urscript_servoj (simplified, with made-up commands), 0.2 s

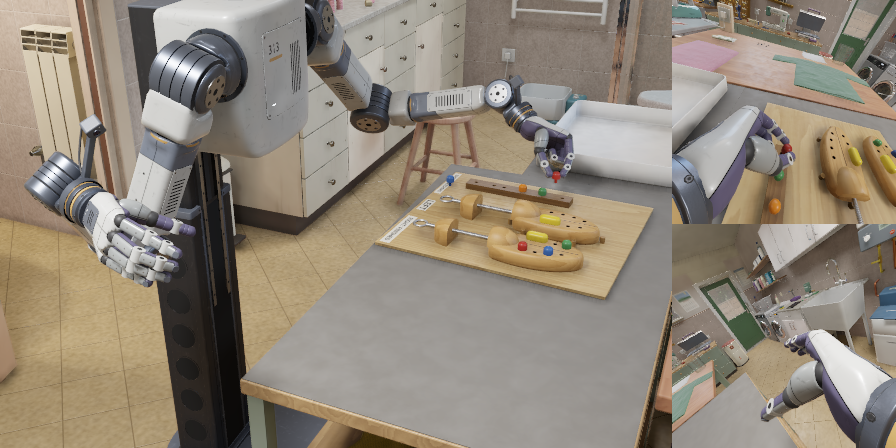R joints -20 3 96 137 86 -77 34, 224 -513 253, 87 31 -38, 40 -90 18, 96, tips 15 -12 123, 21 106 124, 4 106 125, -13 107 122, -28 104 102. L joints 9 41 1 95 71 -50 29, 590 328 79, 23 -73 -65, -96 -29 -1, 4, tips 15 -33 125, 16 -61 125, 7 -44 66, -10 -41 59, -21 -41 53. Torso joints 744. Base. Camera 788 -1280 725, -36 82 -44, 92 39 -3
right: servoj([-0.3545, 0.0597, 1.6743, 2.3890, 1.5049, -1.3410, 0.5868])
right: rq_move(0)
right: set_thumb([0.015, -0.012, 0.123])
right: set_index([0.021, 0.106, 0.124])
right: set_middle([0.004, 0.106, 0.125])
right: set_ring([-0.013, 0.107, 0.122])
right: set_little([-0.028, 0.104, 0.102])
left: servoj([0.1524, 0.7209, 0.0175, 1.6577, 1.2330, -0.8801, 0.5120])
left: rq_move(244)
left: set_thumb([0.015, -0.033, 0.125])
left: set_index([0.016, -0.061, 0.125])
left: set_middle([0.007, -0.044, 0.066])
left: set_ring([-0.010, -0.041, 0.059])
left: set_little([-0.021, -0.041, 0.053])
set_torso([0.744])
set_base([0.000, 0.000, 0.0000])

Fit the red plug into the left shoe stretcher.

left: servoj([0.2626, 0.6990, -0.0720, 1.5971, 1.3423, -0.9624, 0.3660])
left: rq_move(253)
left: set_thumb([0.016, -0.039, 0.123])
left: set_index([0.017, -0.056, 0.124])
left: set_middle([0.007, -0.044, 0.067])
left: set_little([-0.021, -0.041, 0.054])
set_base([0.000, 0.000, -0.0002])
